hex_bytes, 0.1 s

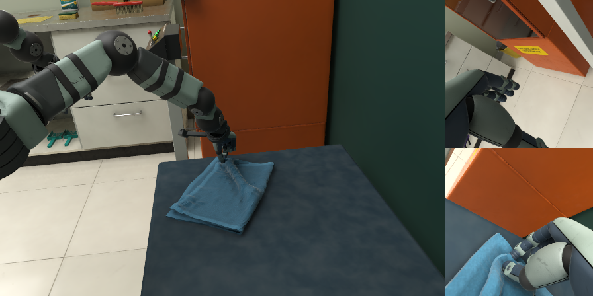R -35 563 974, 0 100 1, 37 -1 93, 0, tips 13 32 102, 14 47 104, 5 37 56, -9 34 51. L -415 354 956, 0 100 0, -32 0 -95, 81, tips 13 10 103, 18 -89 104, 3 -89 105, -11 -90 102. Camera 581, -3 48 88, 100 7 0

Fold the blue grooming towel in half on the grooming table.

8048017E7800800800FE98008008008008008008008008008008077F0800800800800800800000800800800800800800800800800800800800
